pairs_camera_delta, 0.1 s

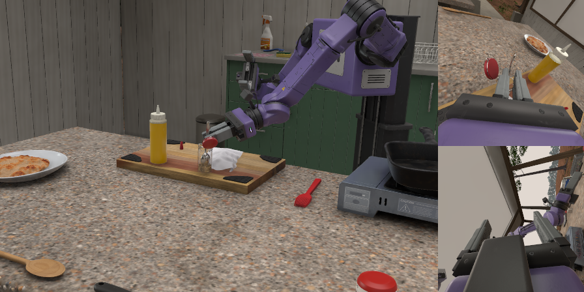R 88 -260 1650, -22 -22 -95, -14 97 -19, 94. L -28 -22 1357, -90 40 -18, -36 -45 82, 14. Camera 470, 2 -96 -27

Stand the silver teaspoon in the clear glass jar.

L: position x=+13 y=-3 z=+3 grip=+26
